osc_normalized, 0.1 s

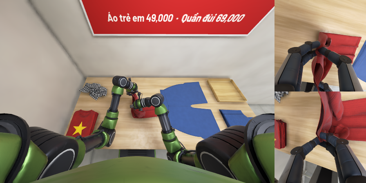R 389 20 1004, 22 32 -92, 21 -94 -28, 0, tips 0 -6 145, 12 5 147, -12 3 147. L 517 42 999, 16 1 -99, 14 -99 2, 0, tips 0 3 140, 12 -9 145, -12 -6 144. Base. Head 0 57. Camera 102 -1 1678, 54 0 -84, 0 -100 0

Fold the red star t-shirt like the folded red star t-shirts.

[-0.011, 0.081, -0.048, -0.030, 0.009, -0.005, 1.00, 0.000, 0.000, 0.000, 0.000, 0.000, 0.000, 0.000, 0.000, 0.000, -0.011, 0.073, -0.043, -0.029, 0.020, -0.002, 1.00, 0.000, 0.000, 0.000, 0.000, 0.000, 0.000, 0.000, 0.000, 0.000, 0.000, 0.000, 0.000, 0.000, 0.000]
